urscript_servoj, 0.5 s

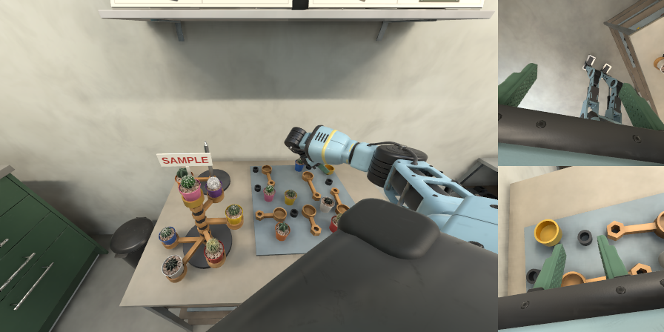R joints 83 59 -74 70 -136 109 128, 450 -624 114, -36 -62 -69, -86 51 0, 43. L joints 25 125 14 115 130 -91 43, 334 396 420, 0 0 -100, 26 -97 0, 110. Torso joints 463. Base. Head -32 40. Camera 150 -45 590, 65 -41 -64, -53 -85 0
servoj([1.4551, 1.0217, -1.2992, 1.2216, -2.3659, 1.9105, 2.2384]) # right
rq_move(155) # right
servoj([0.4417, 2.1842, 0.2421, 2.0046, 2.2708, -1.5945, 0.7503]) # left
rq_move(0) # left
set_torso([0.463])
set_base([0.000, 0.000, 0.0000])
set_head([-0.5594, 0.6976])

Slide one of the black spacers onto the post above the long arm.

servoj([1.4219, 1.0286, -1.3040, 1.1932, -2.3696, 1.8585, 2.2343]) # right
servoj([0.4410, 2.1851, 0.2428, 2.0047, 2.2714, -1.5943, 0.7507]) # left
